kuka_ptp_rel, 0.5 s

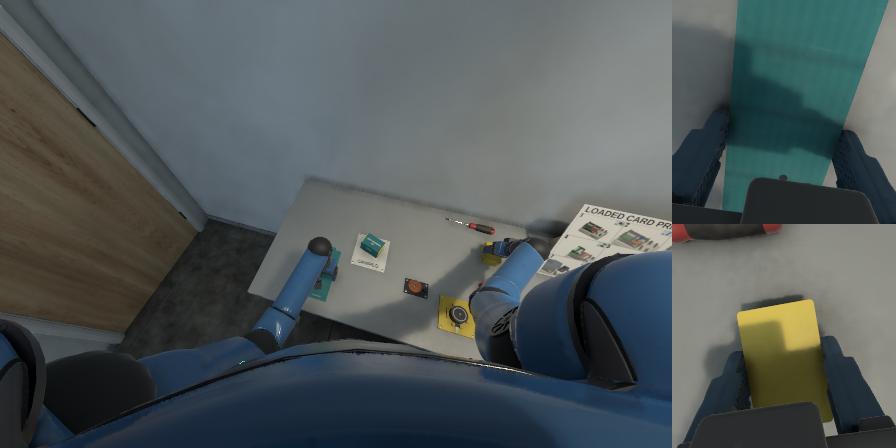R joints 58 27 55 15 -62 -39, 438 -683 42, 39 -17 -91, -40 -92 0, 54. L joints -31 7 82 0 -90 8, 424 11 12, 0 0 -100, -38 -92 0, 79. Torso joints 765. Base. Camera 99 -7 878, 54 -5 -84, -10 -100 0

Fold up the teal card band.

R: PTP_REL {A1 -0.09, A2 -3.12, A3 13.50, A4 -0.23, A5 -10.13, A6 1.38}
R: GRIP(44.0)
L: PTP_REL {A1 -1.88, A2 -12.33, A3 14.70, A4 -3.28, A5 15.60, A6 2.36}
L: GRIP(76.2)
